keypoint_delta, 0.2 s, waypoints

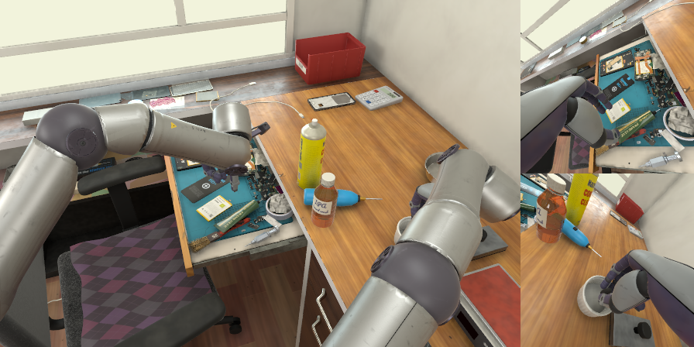R 355 668 555, 0 100 0, -5 0 100, 10, tips 17 40 136, 24 66 137, 5 66 137, -11 28 70. L -92 664 702, 14 99 -8, 63 -15 -76, 42, tips 17 -22 137, 25 -81 138, 5 -81 138, -11 -31 88. Camera 825, -1 67 74, 100 1 0

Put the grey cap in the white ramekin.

R502535502500501506501501497t499501499i500503499m500500499r500500500 L500500500t499500500i500500500m500500501r500500499
